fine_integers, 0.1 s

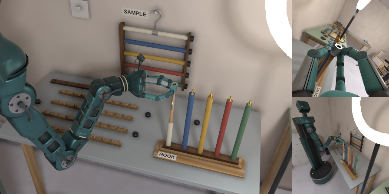R 574 77 1049, 88 -48 -2, -48 -88 1, 15, tips 0 -29 159, 8 5 153, -8 5 153. Base. Camera 220 -746 1759, 23 73 -64, 96 -29 2
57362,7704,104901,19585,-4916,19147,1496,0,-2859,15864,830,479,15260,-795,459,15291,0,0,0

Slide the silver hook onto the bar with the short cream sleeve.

57364,7706,104109,19575,-4914,19160,28,0,-2213,15692,588,313,15143,-466,300,15128,-4,0,1
